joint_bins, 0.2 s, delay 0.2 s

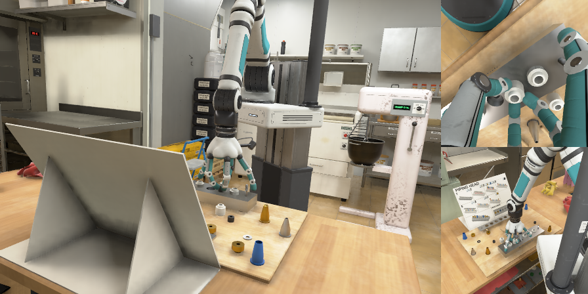R joints -43 35 122 1 24 8, 373 293 68, -1 -1 -100, 82 57 -1, 23, tips 0 -20 146, 89 -29 145, 11 16 146, -11 15 146, -96 -32 142. Torso joints 821. Base. Camera 830 1071 361, -48 -85 -19, -87 48 6

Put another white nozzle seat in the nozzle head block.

128 129 127 128 127 128 12 128 128 128 128 128 128 128 128 128 128 128 128 128 128 128 128 128 128 128
